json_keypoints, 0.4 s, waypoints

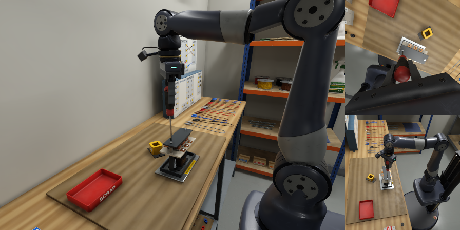R 447 -51 325, 0 0 -100, 61 -79 0, 33. Base. Camera 194 477 489, 39 -85 -36, -91 -42 -1
{"arm": {"points": [447.9, -51.7, 444.6, 431.4, -30.5, 324.7, 463.5, -72.3, 324.5]}, "base": [0.0, 0.0, 0.000]}

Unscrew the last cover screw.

{"arm": {"points": [446.7, -49.5, 436.6, 437.5, -45.5, 316.6, 455.7, -53.7, 316.6]}, "base": [-0.3, 0.0, 0.000]}
